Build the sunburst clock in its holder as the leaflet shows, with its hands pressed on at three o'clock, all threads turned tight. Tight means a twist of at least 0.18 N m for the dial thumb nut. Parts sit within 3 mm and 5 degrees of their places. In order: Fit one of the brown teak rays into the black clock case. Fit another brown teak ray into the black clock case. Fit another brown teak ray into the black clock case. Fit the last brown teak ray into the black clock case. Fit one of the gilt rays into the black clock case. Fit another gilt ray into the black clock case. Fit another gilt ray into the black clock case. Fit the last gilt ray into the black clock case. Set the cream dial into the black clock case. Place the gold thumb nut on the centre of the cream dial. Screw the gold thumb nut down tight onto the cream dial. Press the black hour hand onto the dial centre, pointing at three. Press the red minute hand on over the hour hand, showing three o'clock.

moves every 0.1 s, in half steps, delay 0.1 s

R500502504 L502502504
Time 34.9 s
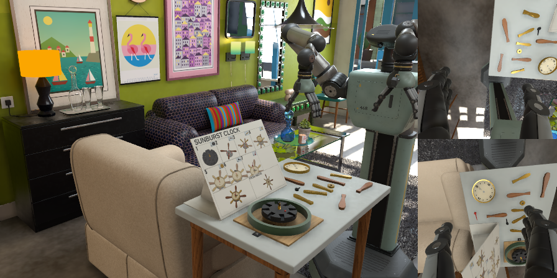C517 R604587650500600499571499429126t500425645i523574647m500574647r477574647e605505731 L672570580500600499430501571126t500576645i523426647m500426647r477426647e750495591

R500498504 L500498504
R500490504e500484464 L498488504e480492490
R500476506e500470464 L498476506e482478490
R500464506e500460464 L498464508e484468490
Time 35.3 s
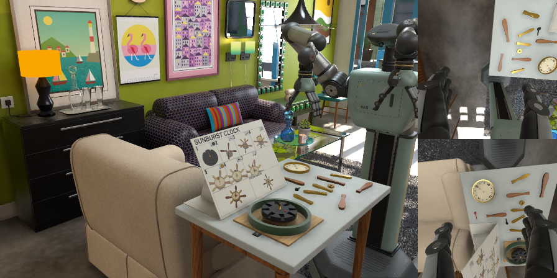C517 R604585650500600499571500429126t500425645i523574647m500574647r477574647e606504731 L672568580500600500430500571126t500576645i523426647m500426647r477426647e750494591

R500454506e502454464 L500454506e484464492
R502448504e506450464 L502448506e482462496
R502452504e503452462 L502454504e482462494
R502460504e499456462 L502462506e480466490
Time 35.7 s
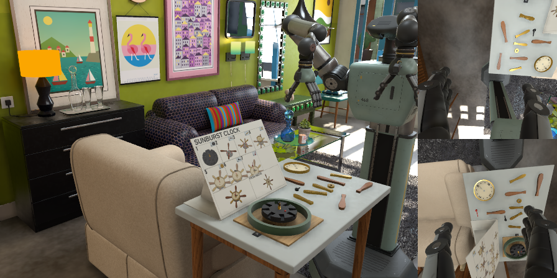C517 R604574650500600499571499429126t500425645i523574647m500574647r477574647e606495731 L672557580500600499430501571126t500576645i523426647m500426647r477426647e750485592

R500464504e497458462 L500464506e480466488
R500464504e497456462 L498462506e478466488
R500462506e499454462 L498460506e478464488
R502458506e501454462 L500458506e480464490
